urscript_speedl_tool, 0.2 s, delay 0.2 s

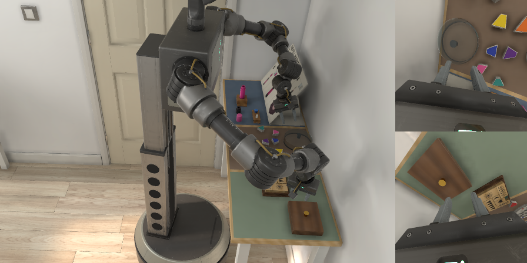R 435 1172 998, 10 97 22, -90 0 43, 46. L 481 1172 1479, 33 94 -8, -94 33 1, 47. Base. Camera 1285, 2 65 76, 100 -3 0

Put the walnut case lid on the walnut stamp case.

speedl(in_tool([0.019, -0.076, 0.009, 0.20, -0.18, 0.57]), a=5) # right
rq_move(149) # right
speedl(in_tool([0.000, 0.000, 0.000, 0.00, 0.00, 0.00]), a=5) # left
rq_move(147) # left
set_base([0.000, 0.000, 0.00])
